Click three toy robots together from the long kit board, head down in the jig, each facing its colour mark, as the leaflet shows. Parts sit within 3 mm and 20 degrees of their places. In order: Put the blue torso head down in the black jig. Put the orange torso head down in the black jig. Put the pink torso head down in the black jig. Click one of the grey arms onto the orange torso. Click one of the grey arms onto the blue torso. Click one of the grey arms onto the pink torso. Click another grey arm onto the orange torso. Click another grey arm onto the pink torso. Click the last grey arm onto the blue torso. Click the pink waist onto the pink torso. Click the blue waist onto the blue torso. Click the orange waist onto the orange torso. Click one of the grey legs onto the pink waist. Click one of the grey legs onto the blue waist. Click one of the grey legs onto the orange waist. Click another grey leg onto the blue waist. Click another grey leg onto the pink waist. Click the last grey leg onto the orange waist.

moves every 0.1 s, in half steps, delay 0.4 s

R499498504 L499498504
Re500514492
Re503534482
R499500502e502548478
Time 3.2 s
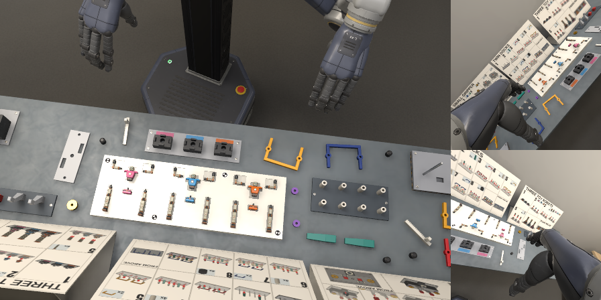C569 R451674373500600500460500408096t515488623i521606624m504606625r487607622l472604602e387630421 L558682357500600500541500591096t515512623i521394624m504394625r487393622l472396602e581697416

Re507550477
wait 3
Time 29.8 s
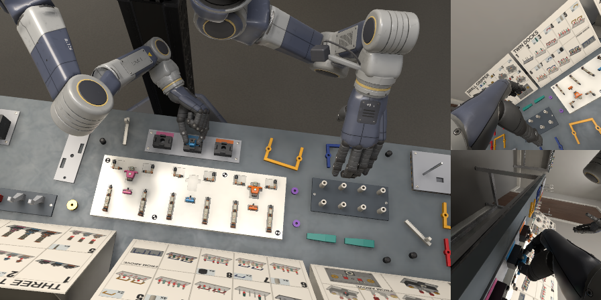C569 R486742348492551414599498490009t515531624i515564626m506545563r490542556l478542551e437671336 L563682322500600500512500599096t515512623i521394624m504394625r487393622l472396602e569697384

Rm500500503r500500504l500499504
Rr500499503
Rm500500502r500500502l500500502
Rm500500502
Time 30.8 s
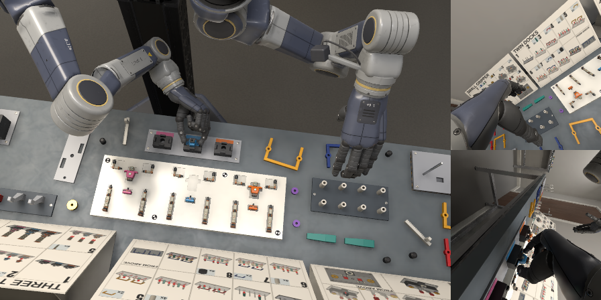C569 R486742348492551414599498490017t515524624i515569626m506544571r490541564l478540558e437671336 L563682322500600500512500599096t515512623i521394624m504394625r487393622l472396602e569697384

R501474527e518492511
R502466530
R510456509502500499500
R517448484509502498500
R523434463515502500500e455440468
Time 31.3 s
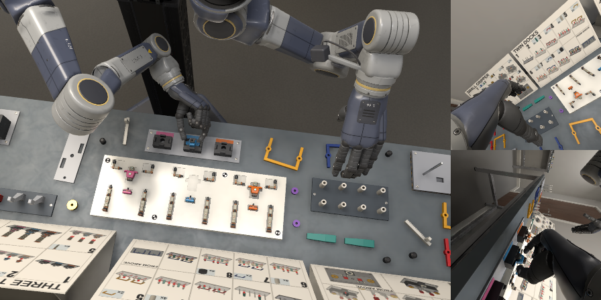C569 R486740350493551415599498490017t515524624i515569626m506544573r490541566l478540560e438671336 L563682322500600500512500599096t515512623i521394624m504394625r487393622l472396602e569697384

R530422452516500501500e442424469
R537418450519500499500e437432474
R541422449523502498500e434446477
R545436446529502500500e440460483
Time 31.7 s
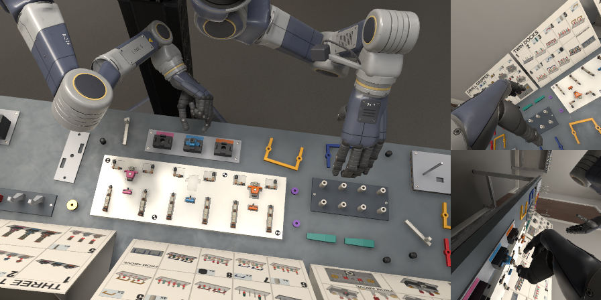C569 R488731352492554416599498489017t515524624i515569626m506544574r490541566l478540560e437665335 L563682322500600500512500599096t515512623i521394624m504394625r487393622l472396602e569697384

R548456447534502499500e455476489
R546488455534500497500
R541516464534500497500
R535534471535502500500
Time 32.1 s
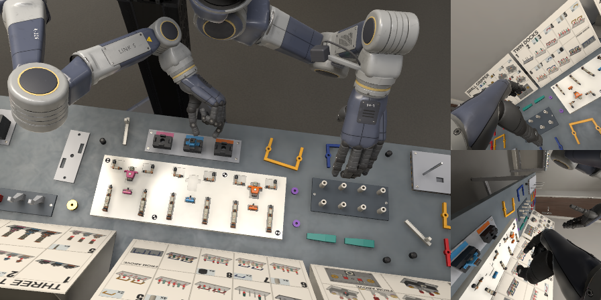C569 R497714341491566425599500488017t515524624i515569626m506544574r490541566l478540560e424651329 L563682322500600500512500599096t515512623i521394624m504394625r487393622l472396602e569697384

R532538474535502500500
R533526472534500499500
R532512470534500497500
R530508467535500495500
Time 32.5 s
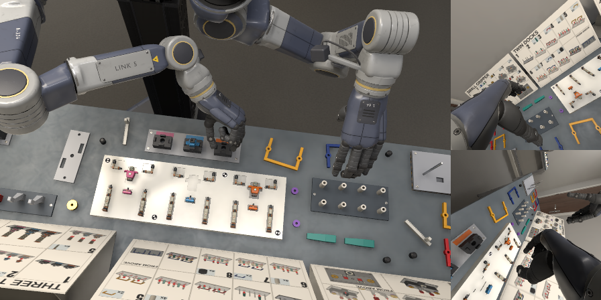C569 R507711331491583445599502487017t515524624i515569626m506544574r490541566l478540560e417651327 L563682322500600500512500599096t515512623i521394624m504394625r487393622l472396602e569697384

R528512466535500493500e508536502
R528524468534502491500e511544505
R525538472534502491500e514552508
R522550475534500491500
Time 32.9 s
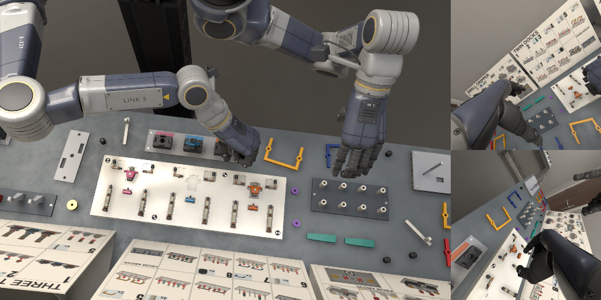C569 R515718325491595469599506488017t515524624i515569626m506544574r490541566l478540560e417658327 L563682322500600500512500599096t515512623i521394624m504394625r487393622l472396602e569697384

R520552474532500490500
R514546479527502493500
R510534486520502495500
R507522491512500495500
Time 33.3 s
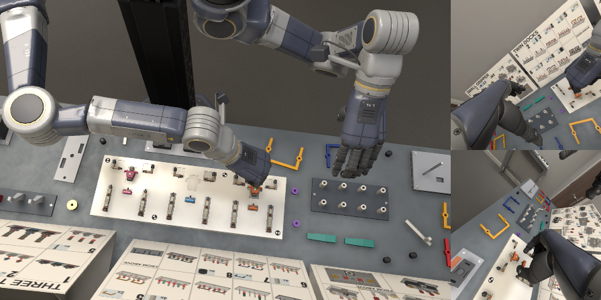C569 R521724319495600496599504488017t515524624i515569626m506544574r490541566l478540560e420668328 L563682322500600500512500599096t515512623i521394624m504394625r487393622l472396602e568697385

R502512494507500496500
R499504498
hold
R499500502500500500500
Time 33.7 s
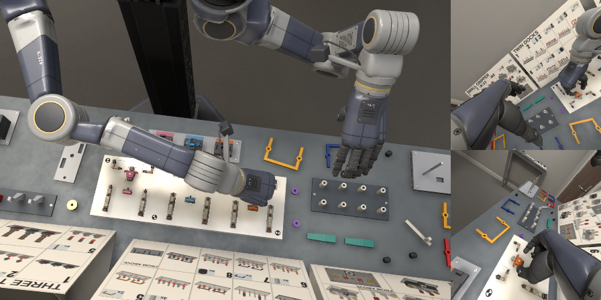C569 R526734315501599517599501488017t515524624i515569626m506544574r490541566l478540560e425679332 L563682322500600500512500599096t515512623i521394624m504394625r487393622l472396602e569697384

hold
hold
hold
R497502503
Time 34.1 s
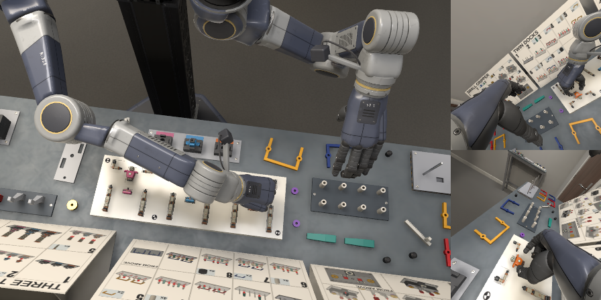C569 R526736314502598521599500488017t515524624i515569626m506544574r490541566l478540560e427681333 L563682322500600500512500599096t515512623i521394624m504394625r487393622l472396602e569697384

R499508504
R499520502
R499528502
R498526501
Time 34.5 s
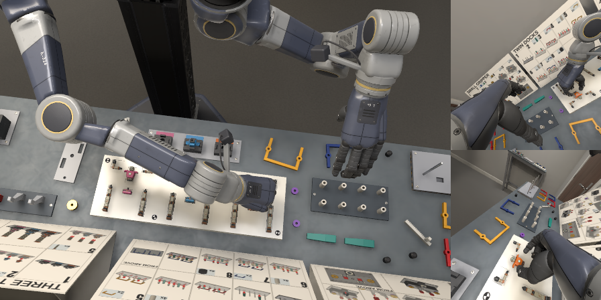C569 R526736314502598521599500488017t515524624i515569626m506544574r490541566l478540560e427681333 L563682322500600500512500599096t515512623i521394624m504394625r487393622l472396602e569697384

R497520503
R497510503
R497504503
hold
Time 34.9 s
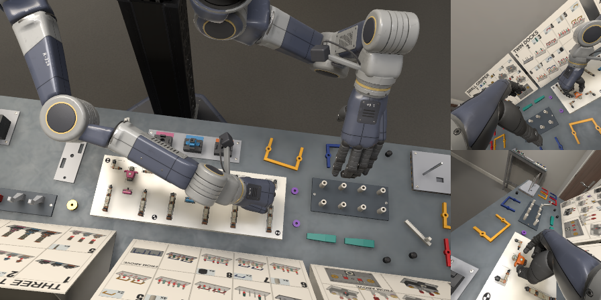C569 R526741314502598521599500488017t515524624i515569626m506544574r490541566l478540560e428683334 L563682322500600500512500599096t515512623i521394624m504394625r487393622l472396602e569697384

hold
hold
Rt500504500i500495500
hold
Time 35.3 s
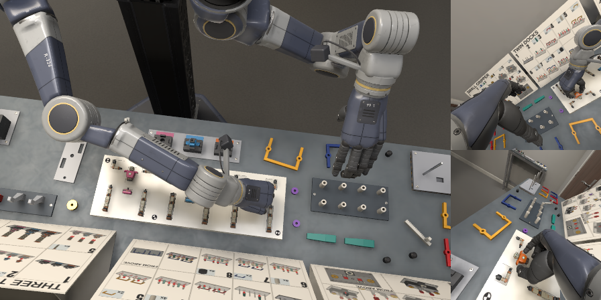C569 R526743314502598521599500488017t515524624i515569626m506544574r490541566l478540560e428684335 L563682322500600500512500599096t515512623i521394624m504394625r487393622l472396602e569697384

Ri500494500
Rt499504500i500494500
Ri500494500
Rt500503500i501494500
Ri501495498
Rt502510497i502490496m500500498r500500498l501500498
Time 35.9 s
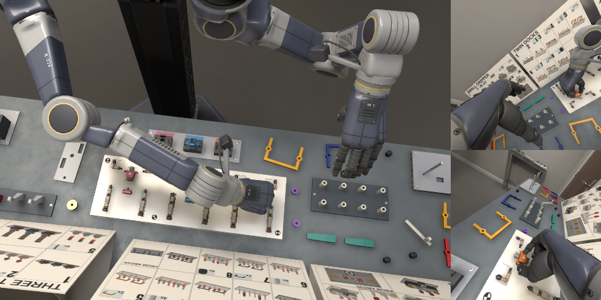C569 R526743314502598521599500488011t515528624i515565626m506544574r490541566l478540560e428684335 L563682322500600500512500599096t515512623i521394624m504394625r487393622l472396602e569697384

Rt502516495i502485494m500500497r500500497
Rt502518494i502485494l501500497
Ri503484495m500500497r500500497
Ri503484494m500500497r500500497l501500498
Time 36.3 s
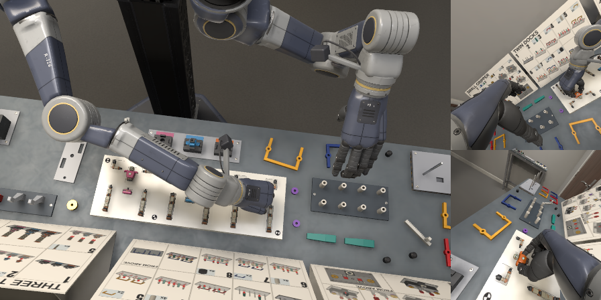C569 R526743314502598521599500488009t515528625i516561626m506544574r490541566l478540560e428684335 L563682322500600500512500599096t515512623i521394624m504394625r487393622l472396602e569697384

Rm500500497l500500498
Ri502483494m500500497r500500497l500500498
hold
R499496502m500500497r500500497l500501498
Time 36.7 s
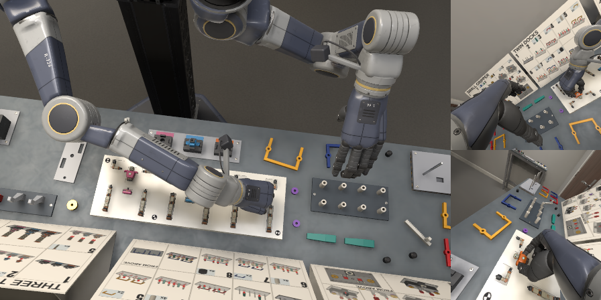C569 R526743314502598521599500488007t515530624i516560625m507544571r490541563l479540557e428684335 L563682322500600500512500599096t515512623i521394624m504394625r487393622l472396602e569697384

R498490501
R498482501m500500497r500501497l500501498
R498478501
R499474504e500482494
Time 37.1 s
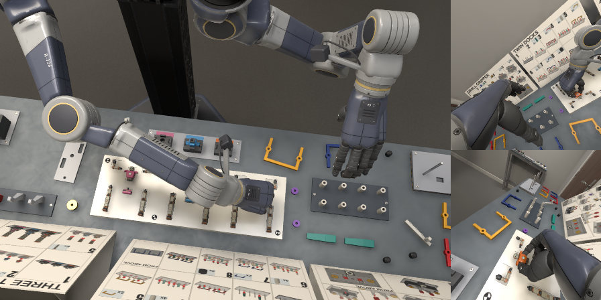C569 R526743314502598521599500488007t515531624i516560625m507544567r490540560l479540554e428684335 L563682322500600500512500599096t515512623i521394624m504394625r487393622l472396602e569697384

R499474504m500501498r499501499l500501499
R498480501
R497486503
R497492503
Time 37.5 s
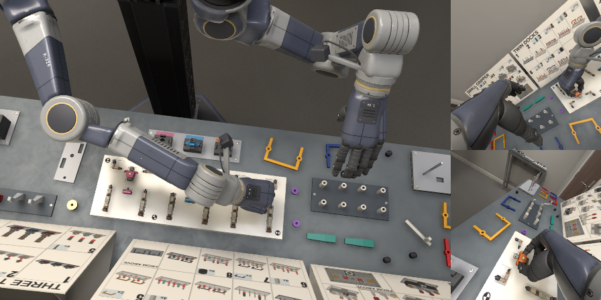C569 R526740313502598521599500488007t515531624i516560626m507544564r490541557l478541552e428683334 L563682322500600500512500599096t515512623i521394624m504394625r487393622l472396602e569697384

hold
R499496502
hold
hold
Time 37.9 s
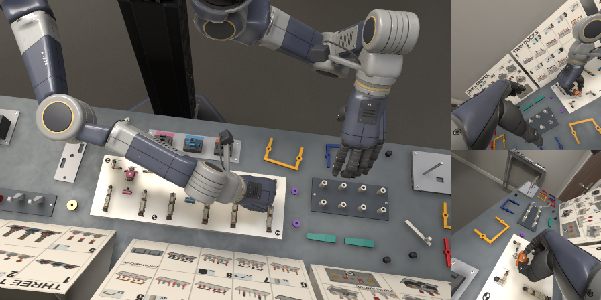C569 R526736314502598521599500488007t515531624i516560626m507545562r490542556l478542551e427680333 L563682322500600500512500599096t515512623i521394624m504394625r487393622l472396602e569697384

hold
R494472507494498500500
R492442512487494502500
R491418518478492504500
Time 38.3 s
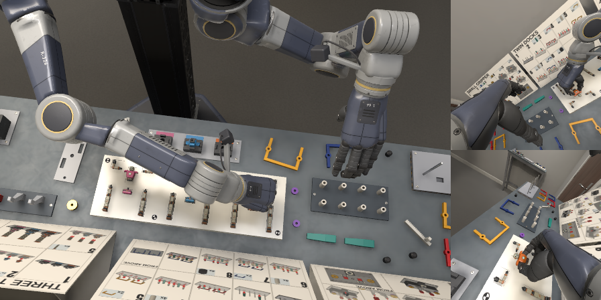C569 R527736314502598521599500488007t515531624i516560626m507545562r490542556l478542551e427680333 L563682322500600500512500599096t515512623i521394624m504394625r487393622l472396602e569697384

R489408524471492506500e484432483
R487422525467492507500e487426486
R486448527465492507500e486442492
R484478527463494506500
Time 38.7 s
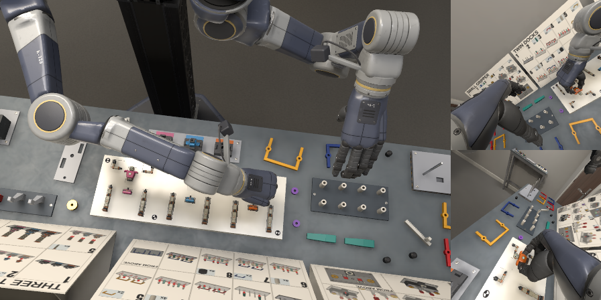C569 R526728315500599514600501491007t515531624i516560626m507545562r490542556l478542551e425677331 L563682322500600500512500599096t515512623i521394624m504394625r487393622l472396602e569697384

R485502529465494507500
R485522531465494507500
R485532531465494507500
R485528531465494507500
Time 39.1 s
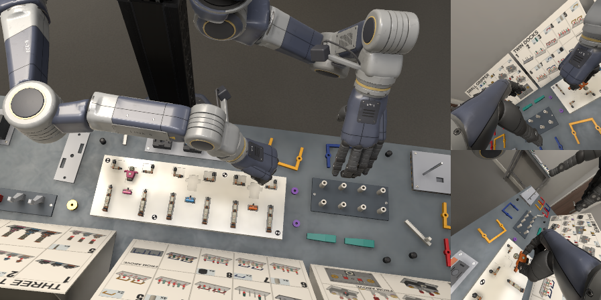C569 R523713319496599488600504496007t515531624i516560626m507545562r490542556l478542551e421663328 L563682322500600500512500599096t515512623i521394624m504394625r487393622l472396602e569697384

R482520532463494506500e521480508
R482510532463496506500e526474512
R482506532463496506500
R483510537463498504500
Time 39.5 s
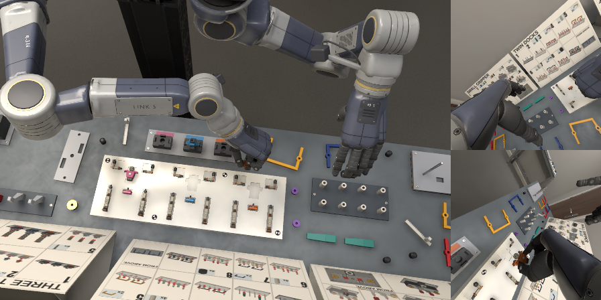C569 R520718324492592462600508499007t515531624i516560626m507545562r490542556l478542551e421658328 L563682322500600500512500599096t515512623i521394624m504394625r487393622l472396602e569697384

R481516536463500504500
R479528538463500504500
R478536541463502504500
R477540543463502506500e566524538
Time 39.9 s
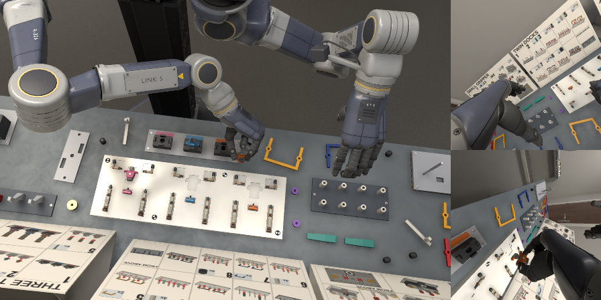C569 R516720330490577437599512499007t515531624i516560626m507545562r490542556l478542551e426653330 L563682322500600500512500599096t515512623i521394624m504394625r487393622l472396602e569697384

R475538543463500504500
R478532540468500503500
R480528532477500502500
R489528518487500501500
